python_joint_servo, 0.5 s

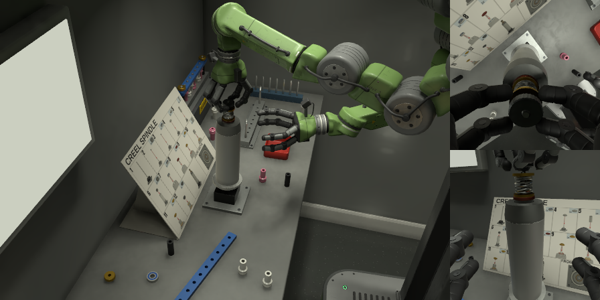R joints -30 -36 26 97 90 19 -8, 505 -37 1030, 97 23 -9, 23 -97 0, 110, tips 18 -63 147, 18 63 147, -18 63 147, -18 -63 147. L joints -22 35 57 13 131 133 -162, 608 -11 1112, -1 0 -100, -70 -71 0, 23, tips 19 20 130, 18 -20 131, -18 -19 130, -18 19 130. Torso joints 832. Base. Camera 415 1080 1812, 14 -78 -61, -98 -19 1
right.servo_j([-0.519, -0.632, 0.448, 1.685, 1.566, 0.327, -0.134])
right.gripper.move(0.110)
right.move_thumb(0.018, -0.063, 0.147)
right.move_index(0.018, 0.063, 0.147)
right.move_middle(-0.018, 0.063, 0.147)
right.move_ring(-0.018, -0.063, 0.147)
left.servo_j([-0.376, 0.602, 0.997, 0.235, 2.286, 2.325, -2.828])
left.gripper.move(0.023)
left.move_thumb(0.019, 0.020, 0.130)
left.move_index(0.018, -0.020, 0.131)
left.move_middle(-0.018, -0.019, 0.130)
left.move_ring(-0.018, 0.019, 0.130)
torso.move(0.832)
base.move(0.000, 0.000, 0.000)

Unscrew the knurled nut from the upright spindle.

right.move_thumb(0.018, -0.063, 0.146)
left.servo_j([-0.378, 0.596, 0.999, 0.245, 2.284, 2.327, -2.801])
left.gripper.move(0.013)
left.move_thumb(0.019, 0.016, 0.130)
left.move_index(0.018, -0.013, 0.131)
left.move_middle(-0.018, -0.014, 0.130)
left.move_ring(-0.018, 0.014, 0.130)
